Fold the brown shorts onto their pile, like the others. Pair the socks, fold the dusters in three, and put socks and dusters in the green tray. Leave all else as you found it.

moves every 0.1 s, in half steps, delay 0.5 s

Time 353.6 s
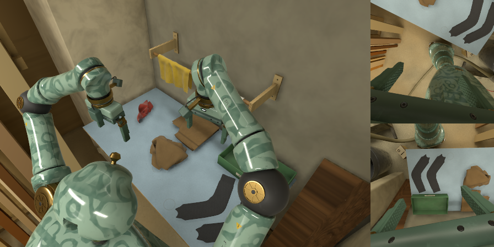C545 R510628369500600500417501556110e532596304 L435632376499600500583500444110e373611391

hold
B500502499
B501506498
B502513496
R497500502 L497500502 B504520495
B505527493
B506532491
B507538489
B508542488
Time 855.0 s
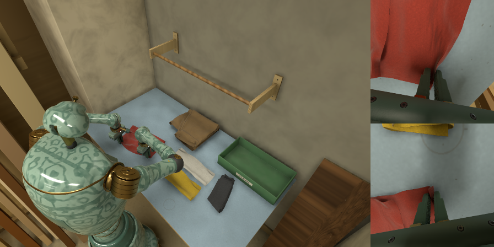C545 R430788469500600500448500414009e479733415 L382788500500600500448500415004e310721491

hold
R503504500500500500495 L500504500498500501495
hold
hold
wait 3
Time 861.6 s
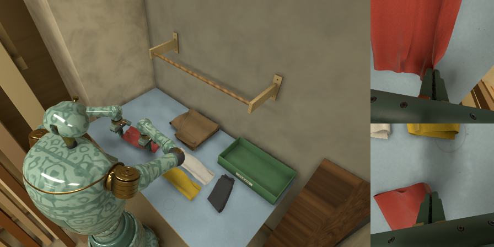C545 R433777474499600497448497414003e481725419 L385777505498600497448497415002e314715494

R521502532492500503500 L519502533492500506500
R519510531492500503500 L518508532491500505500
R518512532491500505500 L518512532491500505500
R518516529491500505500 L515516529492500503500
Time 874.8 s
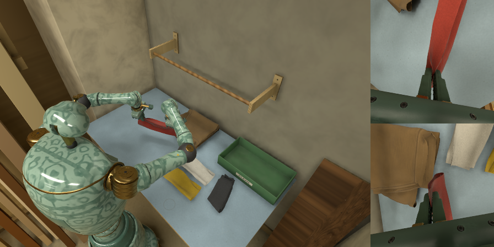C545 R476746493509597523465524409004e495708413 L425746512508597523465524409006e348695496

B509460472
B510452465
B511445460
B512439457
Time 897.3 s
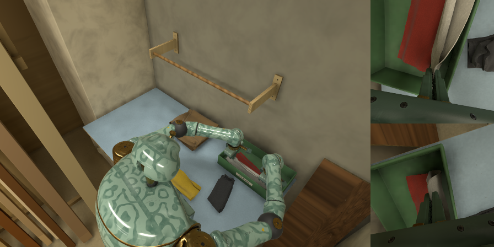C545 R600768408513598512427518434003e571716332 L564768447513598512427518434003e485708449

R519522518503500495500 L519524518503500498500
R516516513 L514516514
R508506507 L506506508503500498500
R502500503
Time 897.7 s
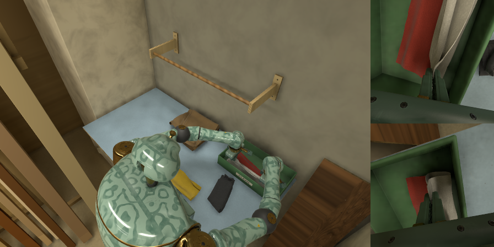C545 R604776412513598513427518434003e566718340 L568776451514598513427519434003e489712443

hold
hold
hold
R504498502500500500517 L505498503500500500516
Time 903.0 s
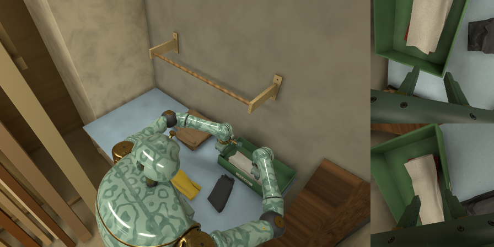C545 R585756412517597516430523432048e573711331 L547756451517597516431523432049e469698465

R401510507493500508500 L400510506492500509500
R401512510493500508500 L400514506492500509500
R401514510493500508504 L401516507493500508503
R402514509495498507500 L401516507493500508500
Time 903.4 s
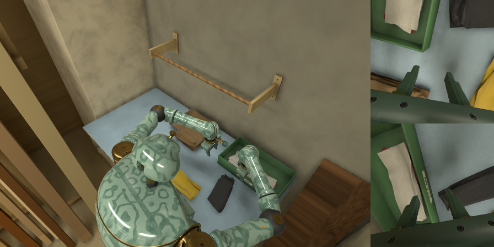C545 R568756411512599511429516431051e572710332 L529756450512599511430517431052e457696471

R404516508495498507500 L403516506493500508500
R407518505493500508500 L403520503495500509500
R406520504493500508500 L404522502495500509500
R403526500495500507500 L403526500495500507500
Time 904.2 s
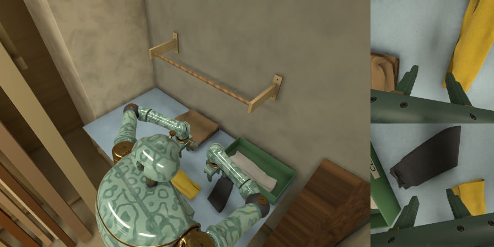C545 R527762413502600502428503430055e563710348 L488762453502600502428503430055e421697476

R481544495e480538498 L479544496497500502500
R493526498 L492526496
L499508498
L500500500
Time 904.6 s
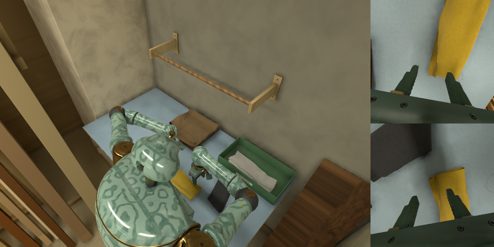C545 R506772412498600498428497430055e553716357 L467772452498600498428498430055e400699471

hold
hold
hold
L502498499
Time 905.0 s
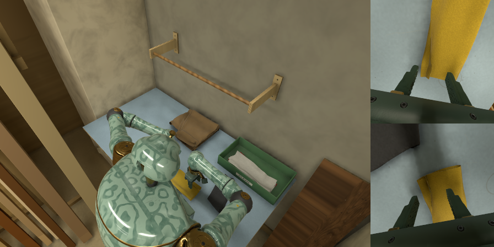C545 R503778412497600497428496430055e550721357 L465778451497600497428496430055e399700470

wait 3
R501504502 L504504499
R502510506500500500497 L507510499500500500497
R502518506 L510516500
R502520506 L508520501
R501522502 L506522501
R500524500 L502524499
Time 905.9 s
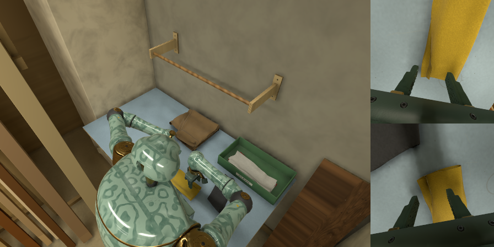C545 R503778412497600497428496430055e551721357 L465778451497600497429496430055e400700470

R500526500 L499526498
R500524500 L499526498
R499520498 L499520498
R499514498 L500514500
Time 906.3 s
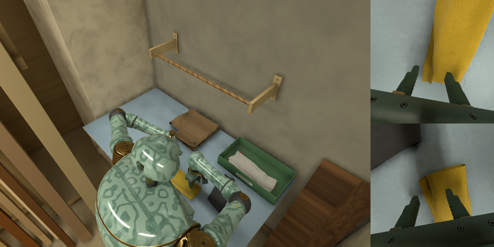C545 R504781414497600497428496430052e549723357 L467781452497600497429496430052e402701471

R499508498
L500502500
hold
hold
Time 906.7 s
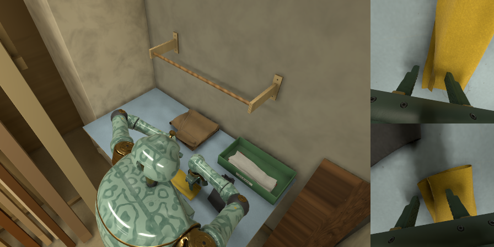C545 R504786414496600497428496430052e548726356 L467787452497600497429496430052e404704471

hold
R500504500
hold
hold
R498504497500500500495 L499504498501500502496
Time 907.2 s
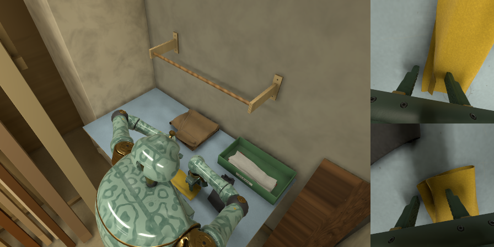C545 R504788414497600497428496430052e547727355 L467788452497600497429496430051e404704471

R496504495498500501490 L496504495500500503491
R496504495 L493504495498500501500
R496504495500500500495 L493504495498500501494
R493504495 L492504493
R493504495498500501495 L493504495498500501496
R495504494 L493504495
R496504495498500501496 L493504495498500501495
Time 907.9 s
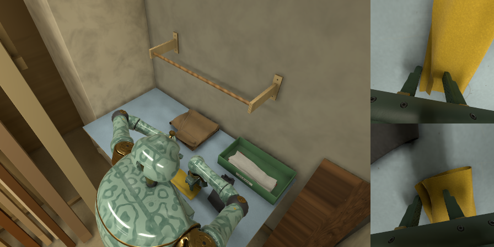C545 R503788413496600497428495430042e547727355 L467788451496600497429495430043e405705471

R496504495 L493504495
R496504495498500501494 L493504495498500501495
R495504494 L493504495497500502500
R495504494497500502494 L493504495498500504495
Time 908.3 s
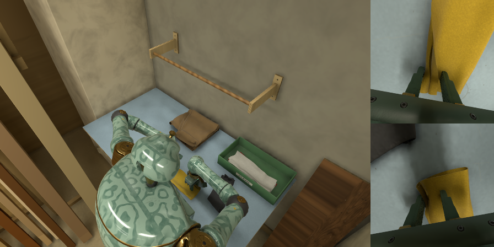C545 R503788412495600496429494430032e547728356 L466788450496600496429494430033e404704471

R495504494 L495504497498500504500
R496504495497500502496 L495504497497500502495
R496504495497500502500 L493504495497500502500
R496504495497500502500 L495504497497500502500
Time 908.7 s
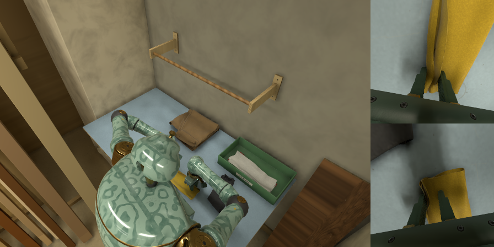C545 R502788412495600495429493430023e547728355 L465788449495600495429493430023e404704471

hold
L496504498
hold
hold
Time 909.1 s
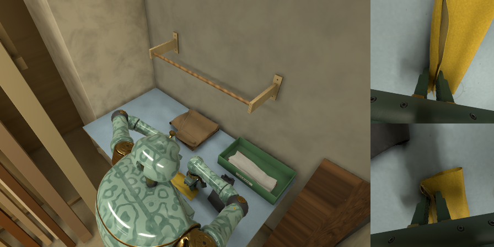C545 R501788411493600493429490430014e547728355 L464788449493600493429490430014e404704471

R496504495498500501493 L493504495500500503493
R495504494498500501493 L492504493500500503493
R495504494498500501493 L492504493498500501493
L494504499500500500494
L497504500500500500494
L497504500501500502494
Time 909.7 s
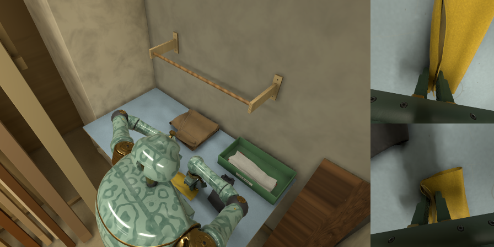C545 R501788411492599493429489430014e547728356 L464788448493599492429489431014e404704471

hold
hold
R500498497500502497500 L497498500
R499490498502502496500 L499490498502500499500
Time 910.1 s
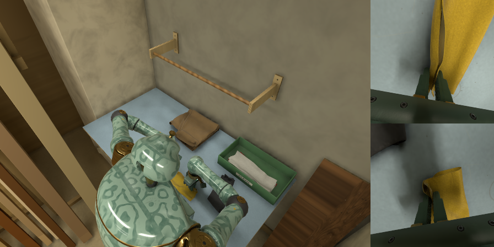C545 R500788410491599492429488430007e547728355 L463788448492599492429489431011e404704471

R499482498503500498495 L499480498502500496500
R496472498503500498500 L499472496503500495500
R495468497503500495500 L498468494505500496500
R495468497 L496468495503500498500
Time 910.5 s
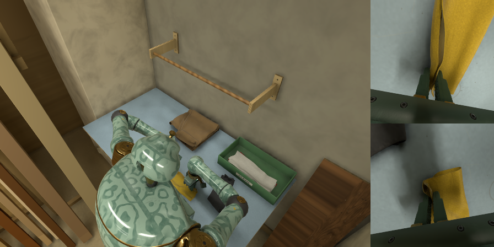C545 R500788410491599492429488430007e547728355 L463788448492599492429489430011e404704471

R498470497503500498500 L498470497503500498500
R499468498503500498500 L499470498503500498500
R499468498505500496500 L502468499505500496500
R502468499505500496500 L502468499503500495500
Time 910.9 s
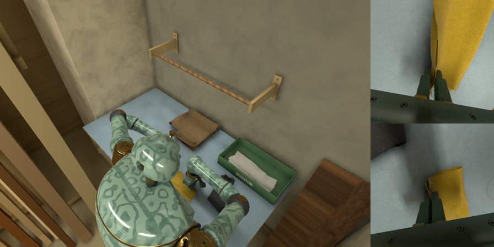C545 R500785410493600494428491431003e548726356 L463784447494600494429491430009e402703471

R504468499502500496500e507484502 L502470499
R504470499502500496500e505484503 L506470498503500498500
R506476501503500498500 L507476499503500498500
R506482501503500498500 L504482499503500498500
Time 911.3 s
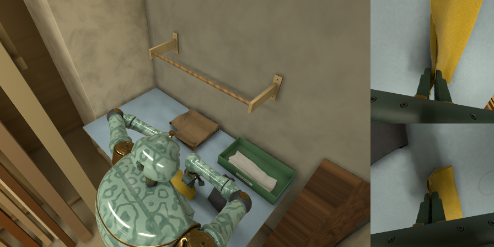C545 R499778409496600496428495431003e550721357 L463778447496600497429495430009e399700470

hold
hold
hold
hold
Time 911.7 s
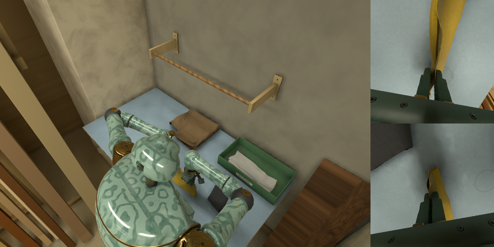C545 R500771409499600499428498430003e552717358 L463771446499600499429498430009e397698469

hold
hold
hold
hold
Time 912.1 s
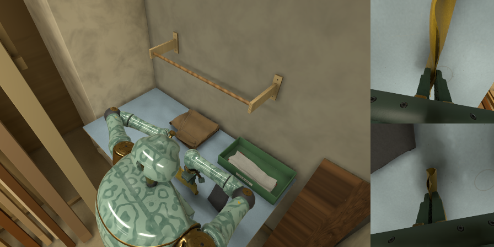C545 R500769409500600500428500430003e552715358 L464769446500600500429500430009e397698469

hold
hold
hold
R514484499502500499500 L516484500
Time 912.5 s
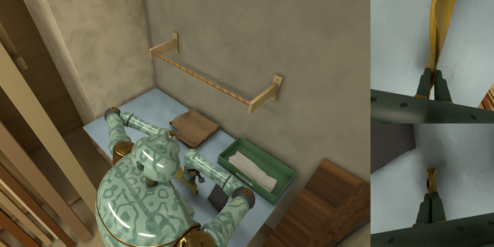C545 R500769409500600500428500430003e552715358 L464769446500600500429500430009e397698469

R533466499 L533466499502502499500
R551450500503500498500 L551450500503500495500
R563444499503500495500 L563444499503500495500e556486519
R567444498503500495500 L570444498505500496500e571478522
R572450497503500495500 L573450498505500496500e572480519
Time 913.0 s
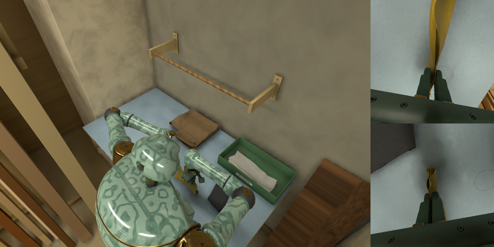C545 R500769409500600500428500430003e553714358 L464769446500600500429500430009e398698470

R574462497503500495500 L574462497503500495500
R574472497505500496500 L576472496503500495500
R577478494505500496500 L579480496503500495500
R581482492503500495500e526502459 L580484495505500496500
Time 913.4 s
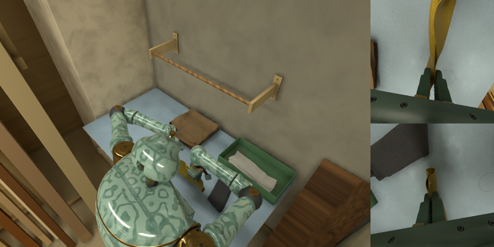C545 R510760409502600502428503430003e559708355 L474760447502600502429503430009e405696473

R585486491503502495500 L583486492506502495500
R587488490503502495500 L586486493505502493500
R587488490505500493500 L586488493505500493500
R587490490505500493500 L588488491505500493500
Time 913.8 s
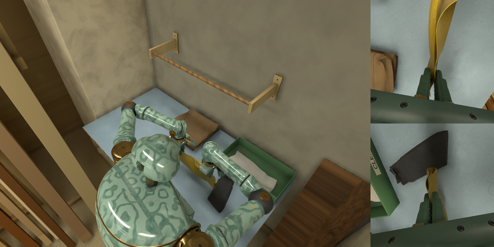C545 R525752409505600505429507430003e566703347 L489751446505600505429507430009e422693476

R587492490503502495500 L588490491505502493500
R589492490503502495500 L589492493503502495500
R588492491505500493500 L589494496503502495500
R586494493505500493500 L587494497505500493500
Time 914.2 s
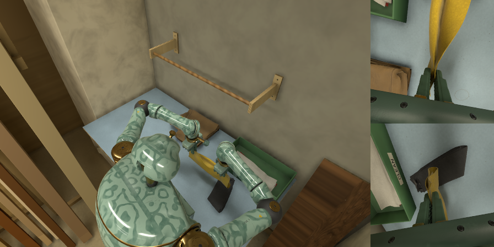C545 R543748408508599508428511431003e571703338 L507748445508599508428511431009e439692475

R585496494503502495500 L586496498505500493500
R583498495503502495500e502516486 L587498500505502493500
R586504495505504496500 L593504505503504495500
R587510497503504498500 L593512508502504496500
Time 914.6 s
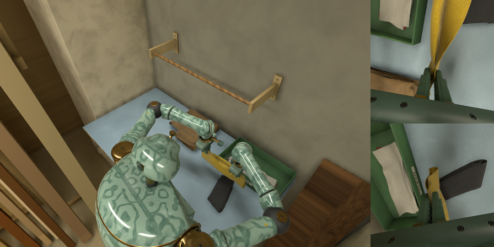C545 R562746406511599511428515432003e575703331 L526746444511599511428515432009e456691471

R574520503502504496500 L580520510503504498500
R555528508502504496500 L560530514502504499500
R530536509 L533538512
R512538508498502501500 L513540510
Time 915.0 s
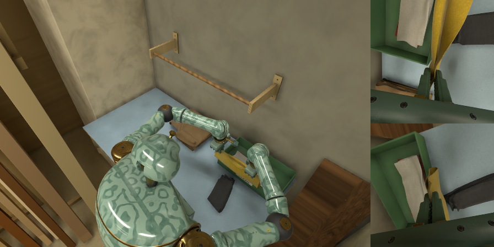C545 R583746405515598514429520433003e576706326 L547746443515598514428520433009e474693462

R501526504498500501500 L502528506500502500500
hold
L497500500500500500500
hold
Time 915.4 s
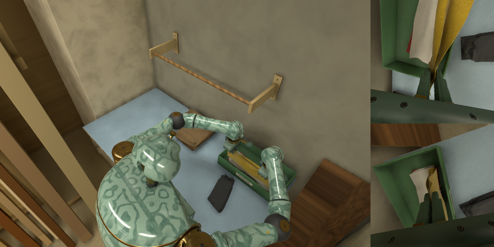C545 R598751406516598514427521435003e574709328 L563751445515598514427521435009e484698453

hold
hold
hold
L498498501
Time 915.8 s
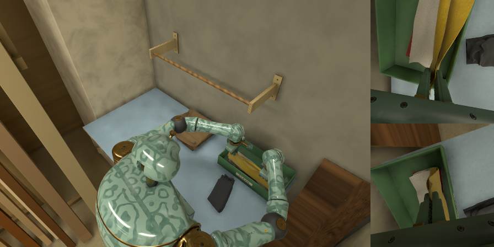C545 R598756407515598514427520435003e574711329 L564755446515598514426521436009e484700452

hold
hold
L497500500
hold
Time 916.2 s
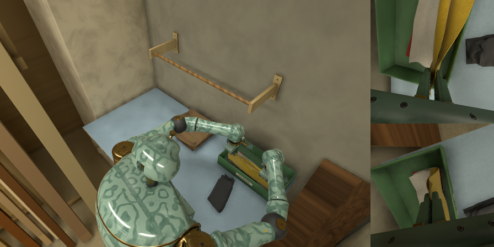C545 R598755407515598514427520435003e574711329 L564755446516598514426521435009e484700452

hold
hold
hold
R500508500 L499508498498500501500
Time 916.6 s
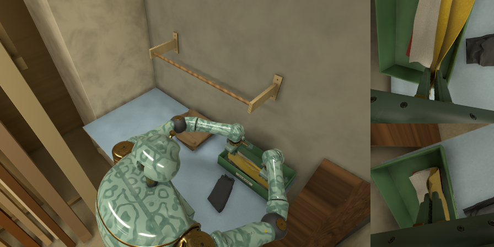C545 R598755407515598514427520435003e574711329 L564755447516598514427521435009e484700453

R499520498498500501500 L499520498
R499532498497500502500 L500532500497500502500
R500538500497500502500 L500538500498500504500
R504540505 L502540503
R509540508 L508538507
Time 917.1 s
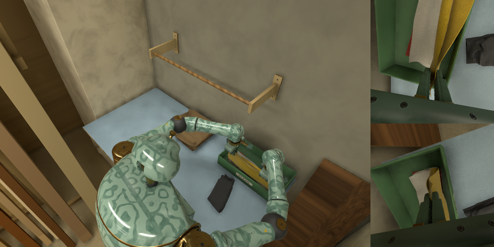C545 R598756407515598514427521435003e573711329 L564756447515598514426521435009e484700453

R514536512 L512538511
R516534513 L515534516
R517534518 L517534518500500497500
R519532518502500496500 L518530519
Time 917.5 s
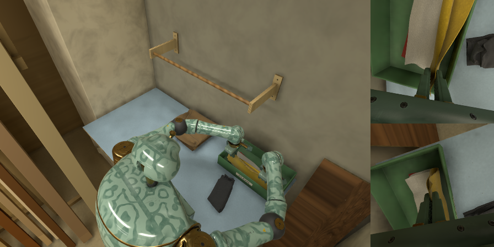C545 R598763407513598512426518435003e572714331 L564763447513598512426518435009e485704450

R521530519 L519530521503500498500
R521526519503500498500 L522526521503500498500
R519520518503502498500 L519522518503500498500
R514514512 L513514513
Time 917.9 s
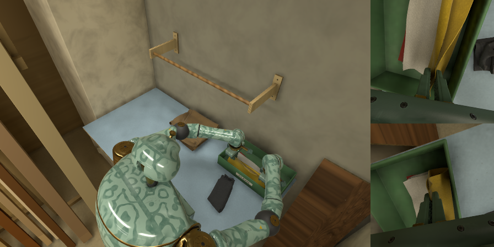C545 R601770410513598512426517435003e570716335 L566770449513598512426517435009e487708447

R507506505502500496500 L507506505
R501500502 L501500502502500499500
hold
hold
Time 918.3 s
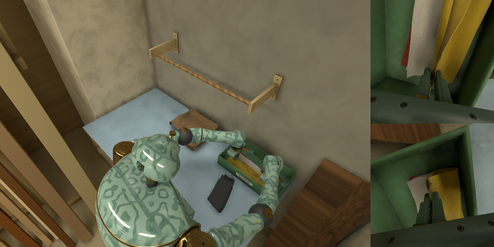C545 R606777415514598513426519435003e564716344 L571777454515598513426519435009e493711438

hold
hold
hold
hold
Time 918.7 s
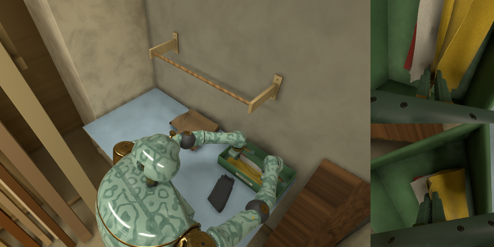C545 R607779416516598514427521436003e563716345 L573779455515598514427521435009e494711436

R504500505 L504500505502500499500
R509500508502500499500 L508500507502500496500
L505500506
hold
R500498500500500497500
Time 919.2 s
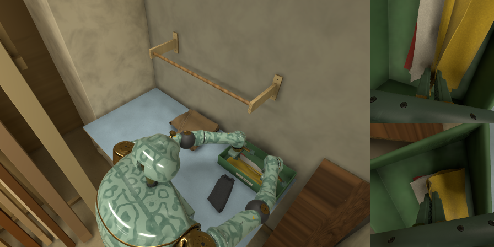C545 R607779416516598514427521436003e563716345 L573779455515598514427521435009e494711436

hold
hold
hold
R502500503502500499516 L502498503502500499510
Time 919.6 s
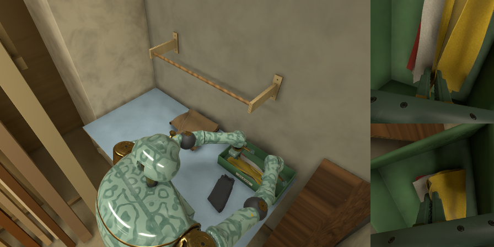C545 R608779417516598515427522436003e562715348 L574779457517597515427522435009e494711435

R508500507503500498521 L508498507503500498515
R516498513507500492500 L516500513507500492500
R522498521511500488500 L523500520511500488497
R526498526513500484500 L526498526514500486490
R527496527515500483500 L527496524515502483503
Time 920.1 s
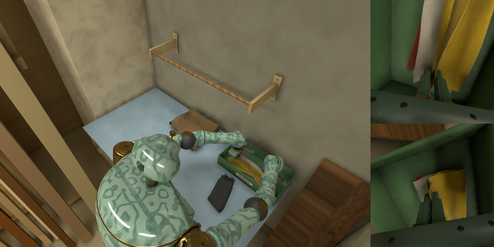C545 R609779417517597515427523436006e562715348 L574779457517597515427523435018e495711435

R523494523512500486500 L523494523512502486500
R515494516508500488500 L517494518508500488500
R509494508
hold
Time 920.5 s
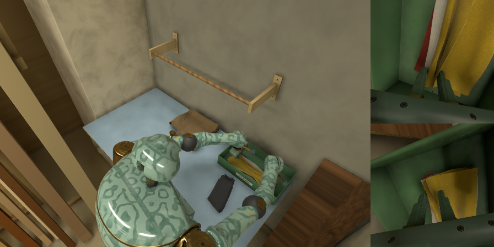C545 R612779421523595520428530437024e561715349 L578779460523595521429531437014e496711432

hold
L500498500
hold
hold
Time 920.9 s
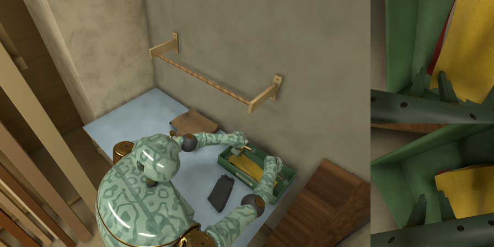C545 R617778425532591527432542440024e560715350 L582778465532591528432542440024e496712432

hold
hold
R499484498 L499486498
R496470498500500500506 L498470497500500500505
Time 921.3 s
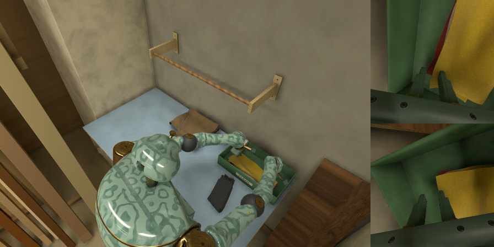C545 R617778425532591527432542440024e560715351 L582778465532591528432542440024e496712431

R493456495 L493456495
R490450490500498503504 L488450492500498503504
R484448487497496505500 L480448485497496505500e483470539
R478454482495496507504 L474452477494496505504e480470542
R471458480495496507500 L466458473494494505500
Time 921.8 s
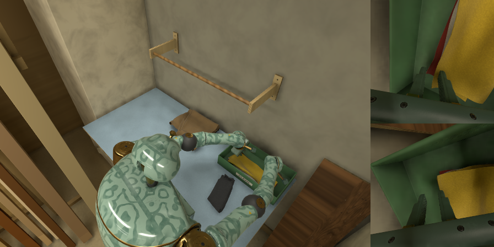C545 R617776425532591527432542440028e560715350 L582776464532591528432542440025e496711432

R467462478495494507500e523488464 L461462470495494507500
R470470478497496505500 L463470470495496507500
R477480480495498504500 L470480475
R486492488 L482492487
